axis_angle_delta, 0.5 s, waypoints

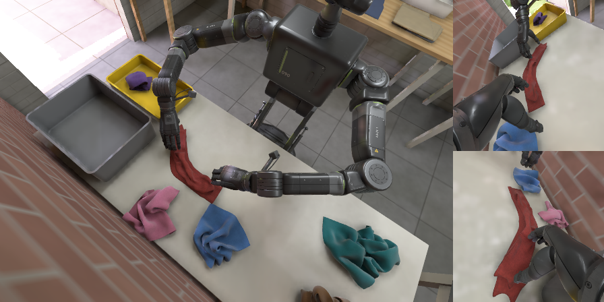R 490 -282 46, 1 1 -100, 71 70 1, 88, tips 15 -5 125, 21 98 126, 4 99 125, -13 99 122, -28 99 105. L 531 28 127, 0 -3 -100, -15 99 -3, 90, tips 15 6 124, 21 -100 125, 4 -100 125, -13 -99 122, -27 -99 105. Base. Camera 764 115 892, -38 -20 -90, -59 80 7

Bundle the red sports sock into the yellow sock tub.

right position: 0.0 0.0 -2.8; rotation: -0.10 -0.66 -0.74 0.1; gripper: 8.8; thumb: 0.0 0.0 0.0; index: 0.0 0.1 0.0; middle: 0.0 0.0 0.0; ring: 0.0 0.0 0.0; little: 0.0 0.1 0.0
left position: 0.0 0.0 0.0; gripper: 9.1; thumb: 0.0 0.1 0.0; index: 0.0 0.0 0.0; middle: 0.0 0.0 0.0; ring: 0.0 0.1 0.0; little: -0.1 -0.1 0.0
base: 0.0 0.0 0.0
